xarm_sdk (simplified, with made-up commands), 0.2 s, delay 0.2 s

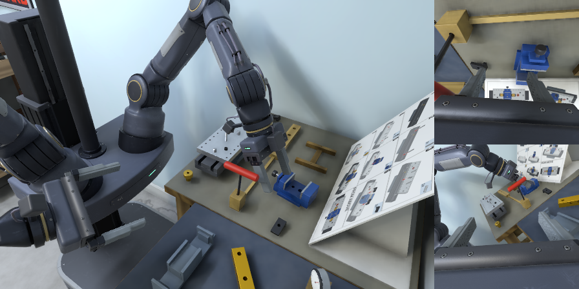R 395 -207 149, 34 93 -17, 83 -38 -40, 110. L 587 71 71, 49 -9 -87, 17 99 0, 72. Base. Camera 729 -433 547, -42 68 -60, 84 54 2
right.set_servo_cartesian([395.3, -207.3, 149.3, -113.0, -63.9, 0.8])
right.set_gripper_position(850)
left.set_servo_cartesian([586.7, 70.9, 70.6, -179.8, 29.8, 170.4])
left.set_gripper_position(558)
base.move(0.0, 0.0, 0.0)

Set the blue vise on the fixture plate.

right.set_servo_cartesian([395.6, -207.4, 149.2, -113.0, -64.0, 0.8])
left.set_servo_cartesian([590.4, 75.3, 70.6, -179.7, 29.9, 170.6])
base.move(-0.1, -0.1, 0.0)
